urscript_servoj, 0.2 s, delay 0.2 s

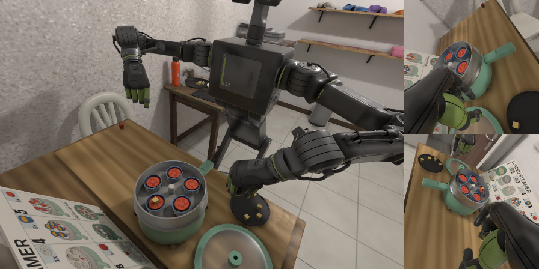R joints 91 66 -75 118 103 -67 -8, 414 -190 1067, 0 0 -100, 50 87 0, 27, tips 16 18 107, 16 76 108, 6 43 74, -10 40 66, -21 39 59. L joints 79 65 -77 104 109 -63 -42, 450 226 977, 2 -1 -100, -26 97 -1, 9, tips 14 -29 125, 15 -64 126, 6 -43 74, -10 -40 66, -21 -39 60. Torso joints 423. Base. Camera 772 302 1378, -67 -45 -59, -60 80 8
servoj([1.5839, 1.1565, -1.3004, 2.0579, 1.7974, -1.1742, -0.1392]) # right
rq_move(184) # right
set_thumb([0.016, 0.018, 0.107]) # right
set_index([0.016, 0.076, 0.108]) # right
set_middle([0.006, 0.043, 0.074]) # right
set_ring([-0.010, 0.040, 0.066]) # right
set_little([-0.021, 0.039, 0.059]) # right
servoj([1.3759, 1.1310, -1.3516, 1.8122, 1.9102, -1.1070, -0.7342]) # left
rq_move(231) # left
set_thumb([0.014, -0.029, 0.125]) # left
set_index([0.015, -0.064, 0.126]) # left
set_middle([0.006, -0.043, 0.074]) # left
set_ring([-0.010, -0.040, 0.066]) # left
set_little([-0.021, -0.039, 0.060]) # left
set_torso([0.423])
set_base([0.000, 0.000, 0.0000])

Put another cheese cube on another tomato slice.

servoj([1.5801, 1.1578, -1.3027, 2.0599, 1.7936, -1.1698, -0.1401]) # right
rq_move(182) # right
set_thumb([0.017, 0.018, 0.107]) # right
set_index([0.016, 0.076, 0.107]) # right
set_middle([0.006, 0.043, 0.073]) # right
set_ring([-0.010, 0.040, 0.065]) # right
set_little([-0.021, 0.040, 0.060]) # right
servoj([1.2984, 1.1387, -1.3771, 1.7290, 2.0287, -1.2164, -1.1544]) # left
set_thumb([0.015, -0.029, 0.125]) # left
set_middle([0.007, -0.043, 0.074]) # left
set_ring([-0.010, -0.040, 0.065]) # left
set_little([-0.022, -0.039, 0.059]) # left
set_torso([0.425])
set_base([0.000, 0.000, -0.0002])
